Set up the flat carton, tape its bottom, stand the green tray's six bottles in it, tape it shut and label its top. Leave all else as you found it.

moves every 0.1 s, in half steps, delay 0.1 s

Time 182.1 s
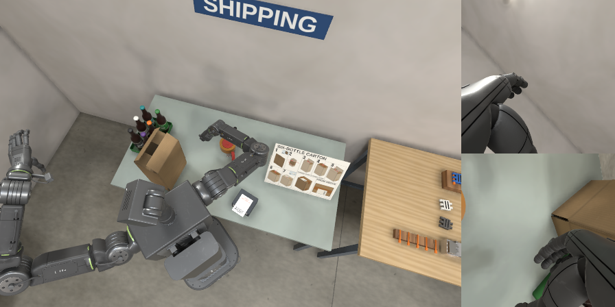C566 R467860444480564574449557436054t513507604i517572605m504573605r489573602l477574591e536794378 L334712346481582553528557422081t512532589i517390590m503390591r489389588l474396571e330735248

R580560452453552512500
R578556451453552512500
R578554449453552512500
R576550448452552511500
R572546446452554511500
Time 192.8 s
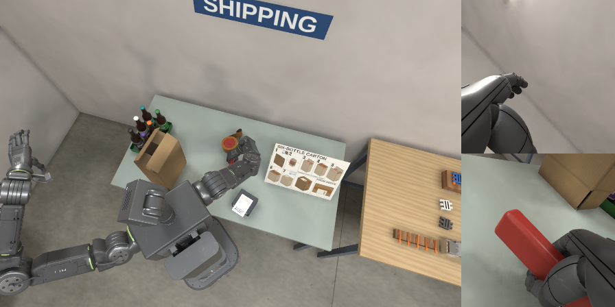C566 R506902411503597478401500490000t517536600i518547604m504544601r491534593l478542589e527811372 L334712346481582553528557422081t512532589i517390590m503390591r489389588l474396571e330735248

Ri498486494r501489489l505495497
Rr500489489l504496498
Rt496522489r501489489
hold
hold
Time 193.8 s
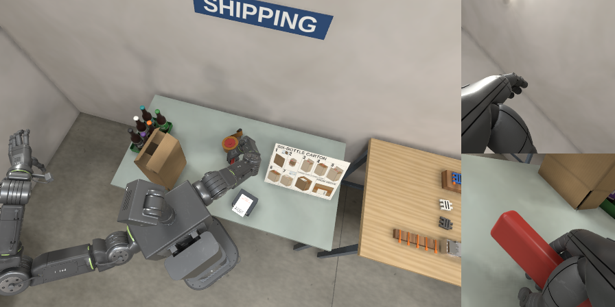C566 R505902411503597478401500490008t517521602i520544603m503539600r492532591l479541588e527810372 L334712346481582553528557422081t512532589i517390590m503390591r489389588l474396571e330735248

Rt498501500
Rt498504500
Rt499505500l501500500
hold
hold
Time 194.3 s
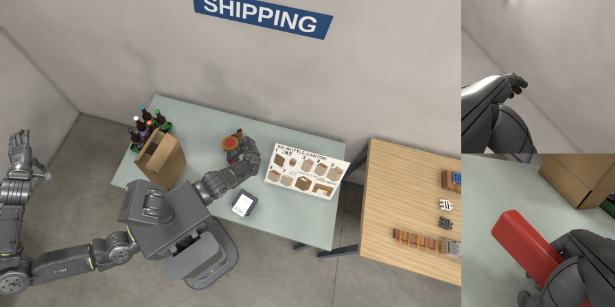C566 R505902411503597478401500490012t516519602i520546604m503539600r491532591l481543589e527811372 L334712346481582553528557422081t512532589i517390590m503390591r489389588l474396571e330735248

Ri497488493m501491491r501492491l502490494
Ri497487493m501487489r501492490l503488493
Ri498488492m501488488l505489492
Ri499492494m500490488r501497496l505491491
Ri499495494m500494490l502490491
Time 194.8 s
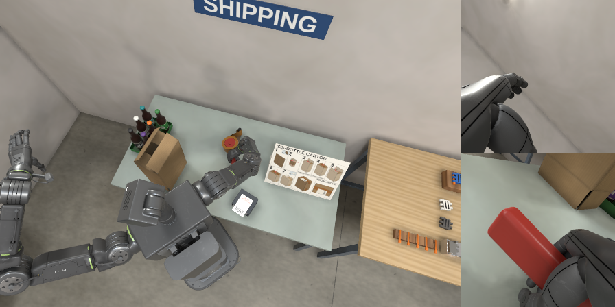C566 R505902411503597478401500490000t516520602i517533597m504528589r492525582l483533583e527811372 L334712346481582553528557422081t512532589i517390590m503390591r489389588l474396571e330735248

Rt500500501i499496495m500497492l502491490
Ri500498496m500499494l502491490
Ri500498496m500500495l503493491
Ri500498496m500500495l502495493
Rt498503498i500499496m500501495l501495493
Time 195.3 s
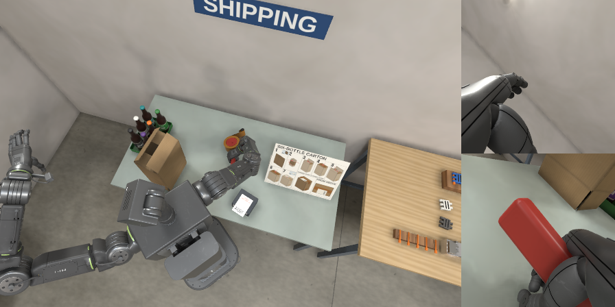C566 R505902411502597477401500489000t516519603i516527588m505522575r493524580l484523574e527811372 L334712346481582553528557422081t512532589i517390590m503390591r489389588l474396571e330735248

Rt494499498i500499496m500501495l501495493
hold
hold
Rt491506497i500499495m500502495
Rt490505496
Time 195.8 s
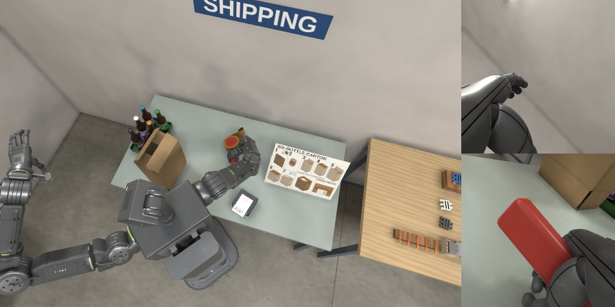C566 R505902411502597477401500490000t511518601i516525583m505523571r493524580l484521571e527811372 L334712346481582553528557422081t512532589i517390590m503390591r489389588l474396571e330735248

Ri500500495l501496494
R500496500t496504497i500500495l501496493
Rt499504497i500500495l500496492
Ri500500495m500500496
hold
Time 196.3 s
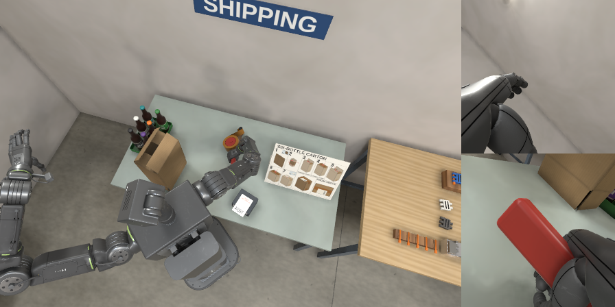C566 R505902411502597477401500490000t501525596i516525574m505524569r493524580l484519568e527811372 L334712346481582553528557422081t512532589i517390590m503390591r489389588l474396571e330735248

hold
Rt497507503i500501496m500502495r500498493l503504499
Rt497508503i500501496r500496490
Rt498508502i500501496r500496491
Rt501509499i500501495m500500494r500497491l501500498
R501498498t502510498i500501495l501500498
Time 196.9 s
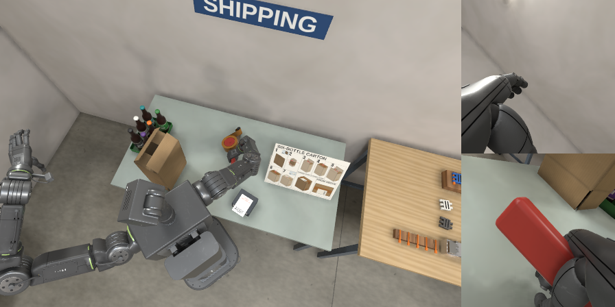C566 R505902411502597477401500490000t498525599i516526569m504526568r493523575l486524568e527811372 L334712346481582553528557422081t512532589i517390590m503390591r489389588l474396571e330735248

Rt503511498r501498491
Ri500501494r501498491l501500498
hold
hold
R500486500
R500472500
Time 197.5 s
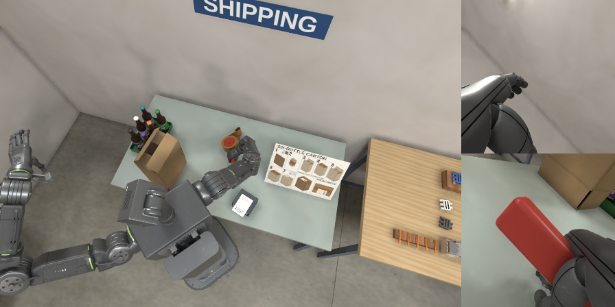C566 R506902411503597477401500490000t500528599i516527568m504526568r493522568l485524568e527811372 L334712346481582553528557422081t512532589i517390590m503390591r489389588l474396571e330735248

R500452500
R503438499
R501424498
R499422497
R499428497
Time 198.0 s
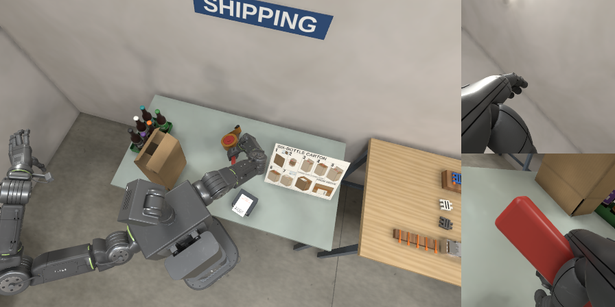C566 R506894411503597477401501490000t500529599i516527567m504526568r493522568l485524568e534804371 L334712346481582553528557422081t512532589i517390590m503390591r489389588l474396571e330735248

R499442497
R499462497
hold
R500490500502500501500
hold
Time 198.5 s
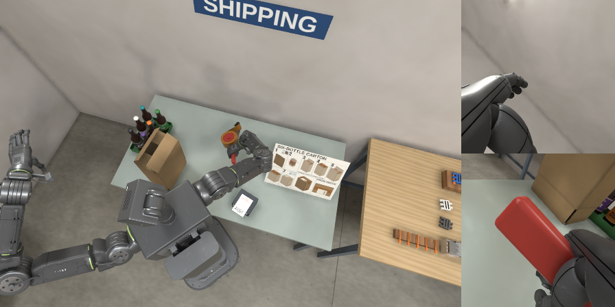C566 R506884411503597477401501490000t500529599i516527567m504526568r493522568l485524568e541796371 L334712346481582553528557422081t512532589i517390590m503390591r489389588l474396571e330735248

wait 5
R498498499
hold
hold
R501496498504500500500
hold
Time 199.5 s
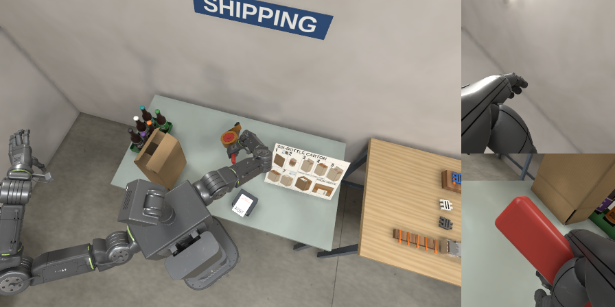C566 R505884411503597476401500490000t500529599i516527567m504526568r493522568l485524568e540796371 L334712346481582553528557422081t512532589i517390590m503390591r489389588l474396571e330735248

hold
hold
B499503498
R498496499 B498513492
B496528483
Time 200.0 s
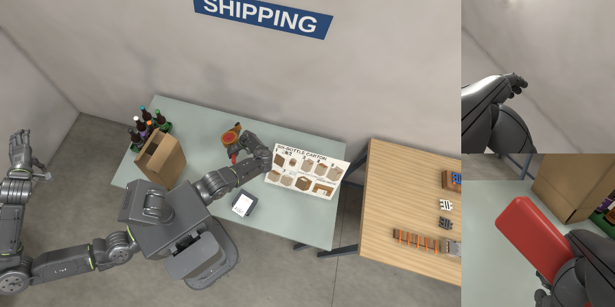C566 R506885411502597476400500490000t500529599i516527567m504526568r493522568l485524568e540796370 L334712347481582553527557422081t512532589i517390590m503390591r489389588l474396571e330735247

B494542475
R492490490 B492552469
B491559465
R499496497504500500500 B491561464
R502500501 B491558465
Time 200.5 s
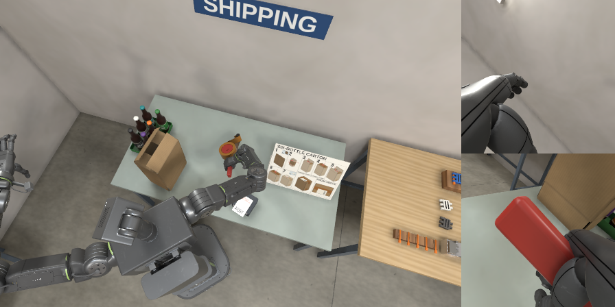C566 R500884391501597477400500499000t500529599i516527567m504526568r493522568l485524568e532796348 L323712341486582555521557420081t512532589i517390590m503390591r489389588l474396571e311736243

B492551469
R504500505504500500500 B494542475
Re502504492 B496528483
B498513492
hold
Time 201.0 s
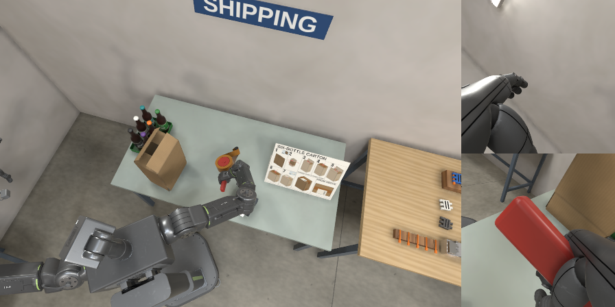C566 R492884368498597477400501509000t500529599i516527567m504526568r493522568l485524568e519796323 L310712338492582556512557419081t512532589i517390590m503390591r489389588l474396571e289735242

hold
hold
R498496496
hold
hold
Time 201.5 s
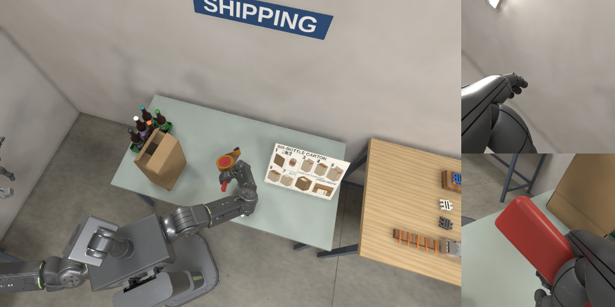C566 R493885369498597477400500509000t500529599i516527567m504526568r493522568l485524568e519797322 L313712339491582556512557418081t512532589i517390590m503390591r489389588l474396571e289735242

hold
hold
hold
hold
hold
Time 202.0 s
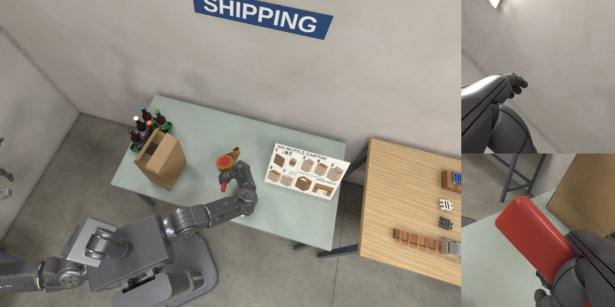C566 R493885369498597477400500509000t500529599i516527567m504526568r493522568l485524568e519797321 L312712339491582556512557418081t512532589i517390590m503390591r489389588l474396571e289735242

hold
R491488511509508505500 L507510500499504502500t500495504i500506504m500505504r500506504l502505505
R481480528513518510500 L520520505497510505500t500490508i500511508m500510508r500511509l502510510
R467468550520530517500 L538538514492520509500t500489509i500512509m500511509r500512509l501511510
R456458569525542524500 L553550520487526513500t500492506i500510508m500511508r500512508l500511508
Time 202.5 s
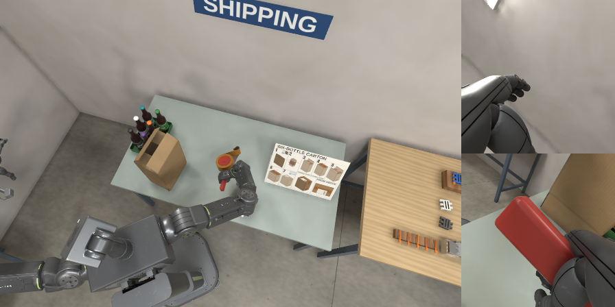C566 R491883371494598480401497514000t500529599i516527567m504526568r493522568l485524568e519797321 L313714339492583556509556418081t512525595i517397595m503396596r490396594l477404580e289735243

R451448582527548528500 L563560524486530515500t500495503i500511507m500512507r500513507l500510507
R449442588528554531500 L566564526485532517500t500496502i500513506m500512505r500512505l500511506
R448438590527554533500 L568566527485534517500t500494503i500515504m500512503r500512502l500504502
R450434591526556534500 L567566529485534517500t500492504i500511502m500511501r500511500l500503502
R453432590523556535500 L569568530486534515500t500492504i500507501m500506501r500505500l500502501e504490540
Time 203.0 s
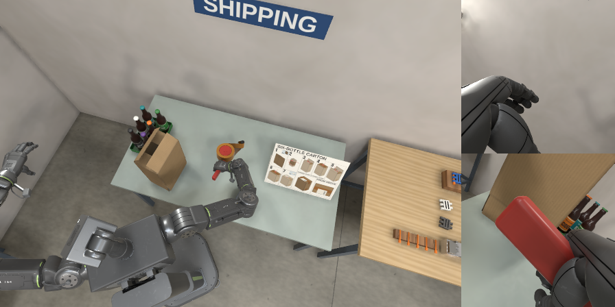C566 R481874387473596499412475542000t500529599i516527567m504526568r493522568l485524568e520798319 L325725345493587549487548413081t512516601i517417605m503415605r490416602l477419589e288735247

R454430592521556536500 L566566530486534515500t500489503i500504500m500505500r500504500
R455428590520556537500 L568566531488536516500t500488502m500504500
R455428590517556538500e475542492 L565566532488536516500t500493501
R458426589513556540500e470544496 L565566532489536514500t500495500
R458424589510556541500e467542501 L565566532489536514500t500497500i500502500m500501500
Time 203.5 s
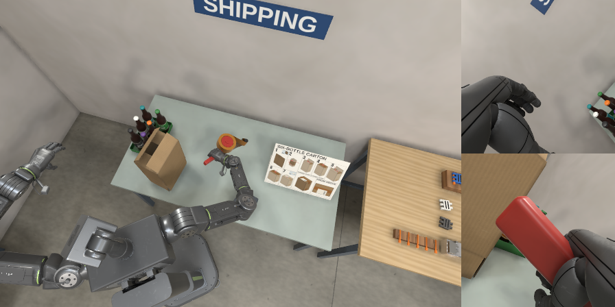C566 R471861406454586522441452565000t500529599i516527567m504526568r493522568l485524568e517803316 L338738351494590542462537415066t512501605i517423605m503422605r490421602l477421590e289733256

R460424586509554543500e465540507 L567566533489536514500t501489501i500506501m500503500
R460422586506554544500e464536513 L565566535491536515500t500499500i500501500m500501500
R461422584504552544500e462532521 L565566535492536514500t500502500i501497500m500499500
R462422582499552544500e461526530 L564566534492536514500t500505499
R460422581497550545500e461520537 L564568534493536512500i500498500
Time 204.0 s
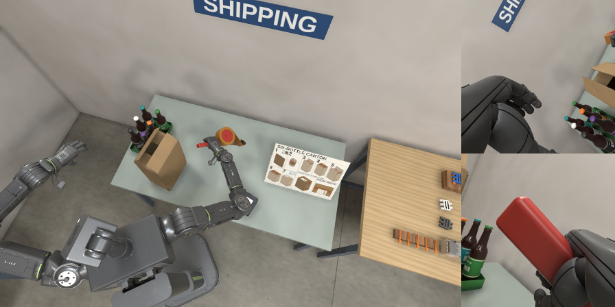C566 R463847423442570542483439577000t501529599i516527567m504526568r493522568l485524568e511810318 L351751358494593537440526425062t513498605i518423606m503423605r490421602l477421590e291732268

R461424580495548546500e460516544 L563568535494536513500
R461424580492544549500e459508552 L563566535494538513500
R460426578489542549500 L563566535496538511500
R458424577486540550500 L564566536497538512500
R457418579484540553500 L564566536498538511500
